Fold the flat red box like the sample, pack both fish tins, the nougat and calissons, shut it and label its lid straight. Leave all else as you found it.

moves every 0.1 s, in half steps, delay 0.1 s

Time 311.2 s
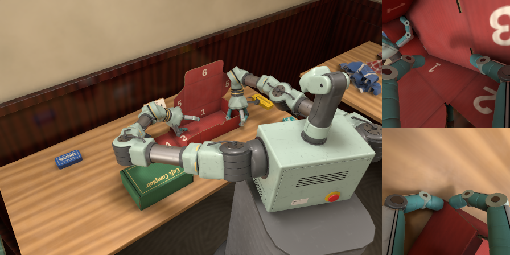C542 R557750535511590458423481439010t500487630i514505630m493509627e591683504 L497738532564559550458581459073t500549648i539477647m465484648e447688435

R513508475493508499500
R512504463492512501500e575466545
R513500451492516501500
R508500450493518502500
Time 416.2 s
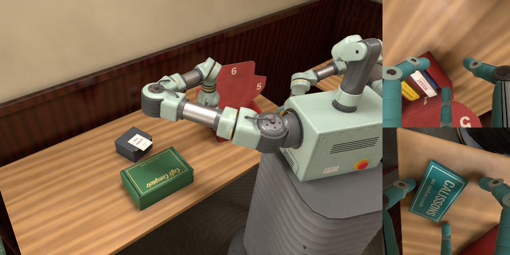C542 R617748537500600500406500467107t500440647i554532647m446531647e681661541 L516715507500600501405500469059t500538647i532481646m467481646e472651453

Ri496497500m505497500
Rt500501500i496497500m505498500
Rt500502500i496498500m505498500
Rt500503500i496498500m505498500
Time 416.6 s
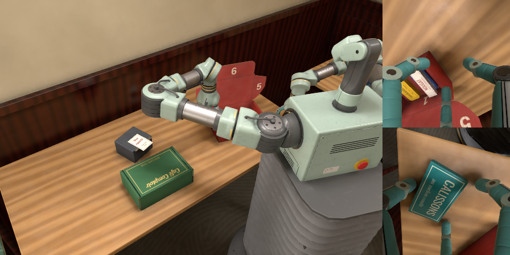C542 R617748537500600500406500467099t500441647i550528647m451528646e681661541 L516715507500600501405500469059t500538647i532481646m467481646e472651453

Rt500504500i496498500m504497500
Rt500504500i496498500m504497500
Rt500503500i496498500m504497500
Rt500503500i496498500m504498500
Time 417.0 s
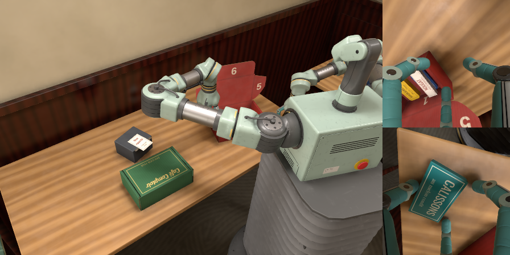C542 R617748537500600500406500467089t500445647i545526647m456525646e681661541 L516715507500600501405500469059t500538647i532481646m467481646e472651453

Rt500503500i496497500m504498500
Rt500504500i496497500m504498500
Rt500505500i496497500m504498500
Rt500505500i496498500m504498500
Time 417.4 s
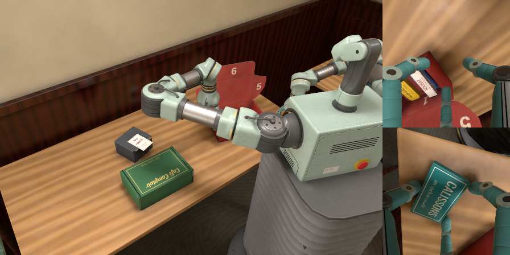C542 R617748537500600500406500467079t500449647i541523647m461523646e681661541 L516715507500600501405500469059t500538647i532481646m467481646e472651453

Rt500505500i495498500m504498500
Rt500500499i495498500m504497500
Rt500499500i500499500m500499500
Rt500504499i497497499m503497499
Rt500510499i492495498m507496498
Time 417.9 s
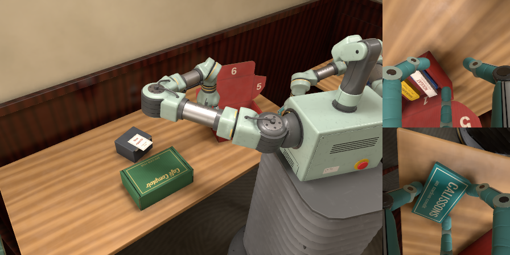C542 R617748537500600500406500467072t500451646i536521647m464521647e681661541 L516715507500600501405500469059t500538647i532481646m467481646e472651453

Rt500511498i489494497m511493497
Rt500510499i491494498
Rt500512498i493492498m508492498
Rt500512499i495492499m505493499
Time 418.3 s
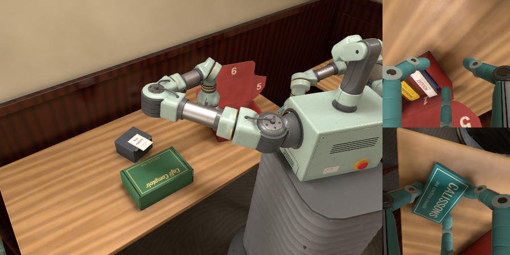C542 R617748537500600500406500467064t500453646i531521645m470520645e681661541 L516715507500600501405500469059t500538647i532481646m467481646e472651453

Rt500511499m505492499
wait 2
R501478498i497492498m504492498
R501458498
R503432500
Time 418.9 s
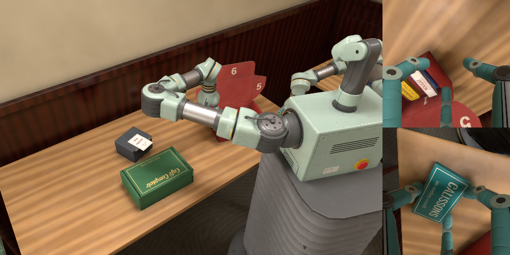C542 R617747537500600500406500467063t500453647i530520646m470519646e681661541 L516715507500600501405500469059t500538647i532481646m467481646e472651453

R501416498i497492499m503491499
R494400498
R480392499
R450406500
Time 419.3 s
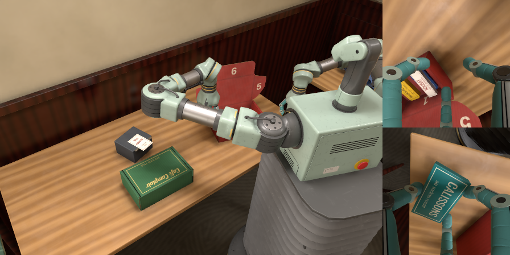C542 R616735537500600500406500467063t500452647i531519646m470519646e683653540 L516715507500600501405500469059t500538647i532481646m467481646e472651453

R418428502500502500500
R392462501
R380484503i498492499m502491498
R375498502
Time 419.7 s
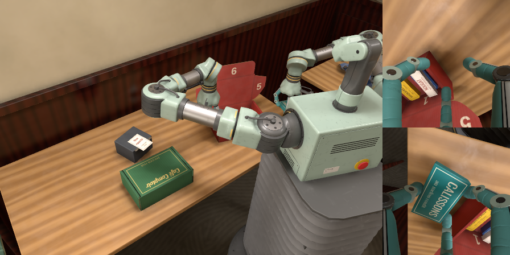C542 R605722538500600500405500467063t500452647i530519646m470519646e673645541 L516715507500600501405500469059t500538647i532481646m467481646e472651453

R375502502
R378504502502502501500
R381504502
R389504501
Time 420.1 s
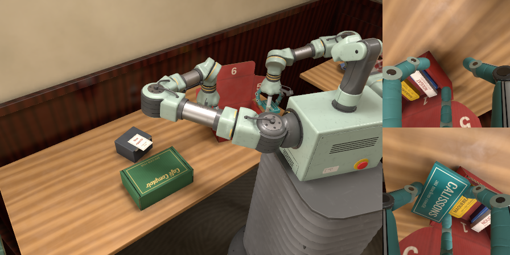C542 R584722539500600500405500468063t500452647i531519646m470518646e652647541 L516715507500600501405500469059t500538647i532481646m467481646e472651453

R399502502
R412500502
R428500502
R453500500
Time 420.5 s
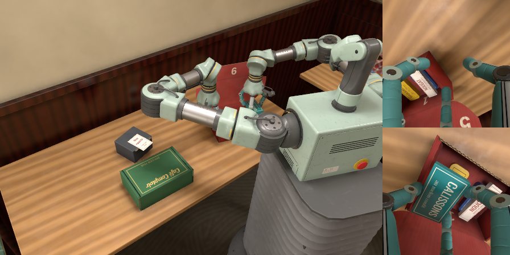C542 R566723539500600500405500469063t500452647i531519646m470518646e635649537 L516715507500600501405500469059t500538647i532481646m467481646e472651453

hold
hold
hold
hold
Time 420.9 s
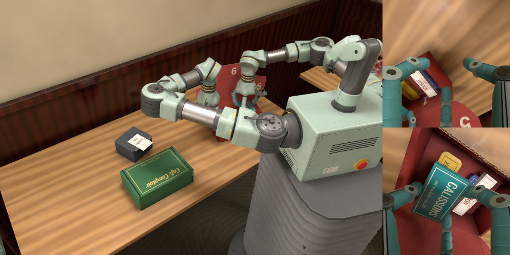C542 R559724539500600500405500469063t500452647i531519646m470518646e629650535 L516715507500600501405500469059t500538647i532481646m467481646e472651453

hold
R500516500
R500536500
R500554500
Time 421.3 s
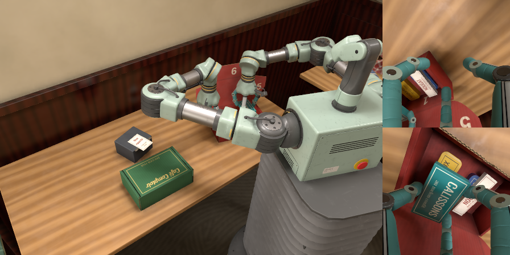C542 R559724539500600500405500469063t500452647i531519646m470518646e629651535 L516715507500600501405500469059t500538647i532481646m467481646e472651453

R503558500500502500500
R503558500
R503554497
R503546497
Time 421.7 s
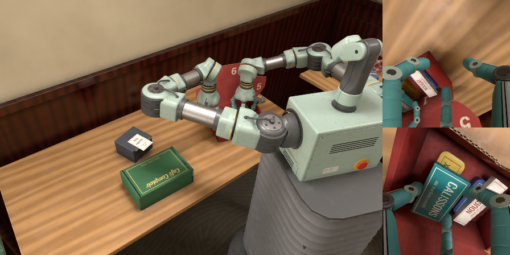C542 R559734540500600500405500469063t500452647i531519646m470518646e628657535 L516715507500600501405500469059t500538647i532481646m467481646e472651453

R503538497
R503524500i499492499
hold
hold
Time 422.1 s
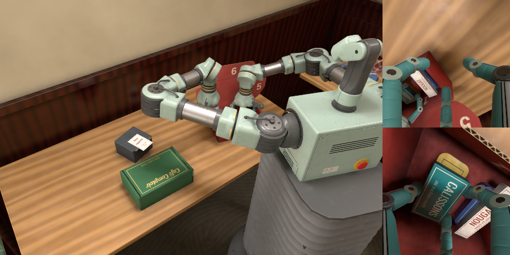C542 R559741539500600500405500469063t500452647i531519646m470518646e627662535 L516715507500600501405500469059t500538647i532481646m467481646e472651453

hold
R503482497t500510499i498495499m502495499 L491478511499490489500t500504500i504498500m496498500
R503464497t500503500i500498500m500498500 L477456525499478476500t500512500i512493500m489494500
R503442497t500499500i501500500m499500500 L461432540498464462500t500515500i514492500m487492500
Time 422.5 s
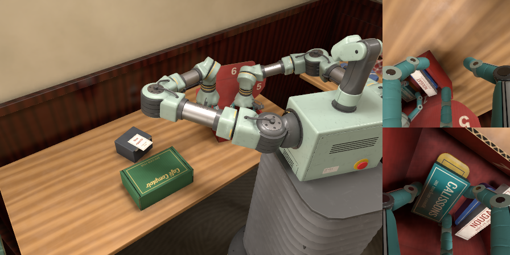C542 R559741539500600500405500469064t500452647i531519646m470519646e627663535 L515713508503600500406503467064t500540647i534480646m466480646e472651453

R504428495t500498500i502501500m498501500 L455420548497456453500m490494500
R509416495499500502500t500497500i503502500m497501500 L451412553497450448500
R521410497496500507500t500497500i504502500m496502500 L449410554498448446500
R553426502493500520500t500492499i513507500m487507500 L448408556499448445500
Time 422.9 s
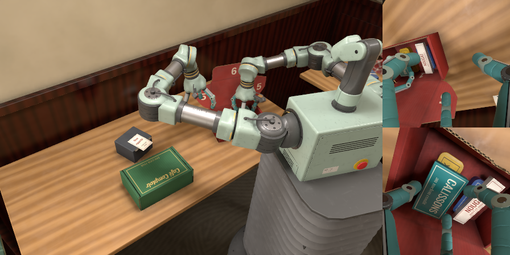C542 R559729539499600500405499469070t500448647i533520646m468520646e628655535 L508700517529596503421526444090t500553647i546473646m454473646e470650448

R583452507490500531500t500496499m487506500 L451410558499448445500
R604480509488500539500t500501500e675522537 L463416569495450444500
R610496509487500541500e678540524 L480428580492452444500
R603502508488500537500i502500500e666550511 L499446588491458448500
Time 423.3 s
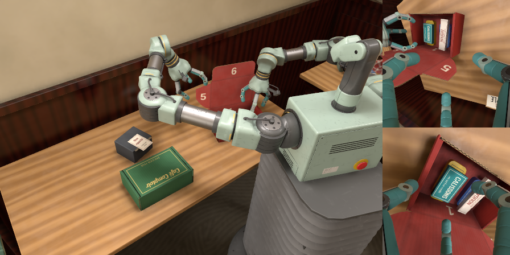C542 R572722540482598495407481470090t500445646i544527646m455526646e648653541 L501686527556582514453545424091t500554647i547473646m454473646e470651449

R593504507489500532500t500501500e646554497 L514462590489466454500
R579502506492500528500t500501500e618544490 L523476582490474463500
R567506504494500523500 L526488569492480469500
R544504500 L521494544
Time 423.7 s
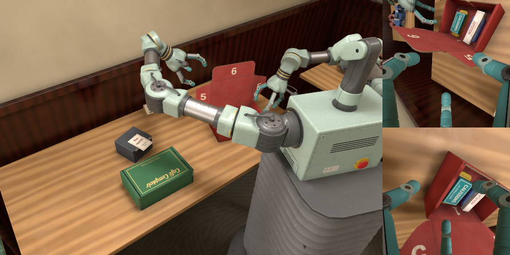C542 R586723542464593489412462472090t500447647i546526646m454526646e675660542 L503679543572566522482549415091t500554647i547473646m454473646e474652460

R524498499 L513492522
L507494504500498497500
hold
R501498498 L503498497
